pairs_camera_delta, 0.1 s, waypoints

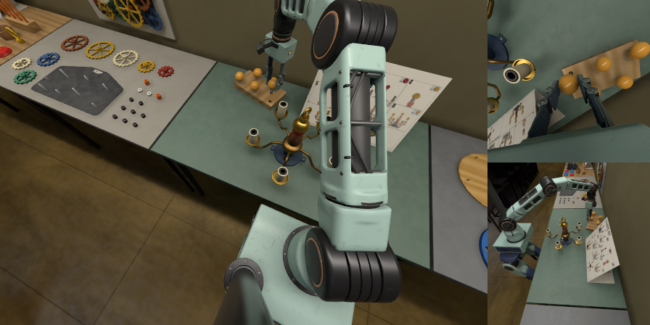R 126 -340 764, 0 44 90, -66 -68 33, 42. Base. Camera 683, 0 -44 -90

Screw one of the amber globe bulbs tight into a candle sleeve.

position x=-30 y=+59 z=-84 rotation rx=-0.4 ry=-10.8 rz=-22.2 grip=-6 | base forward=+1 left=+1 turn_left=+0.0
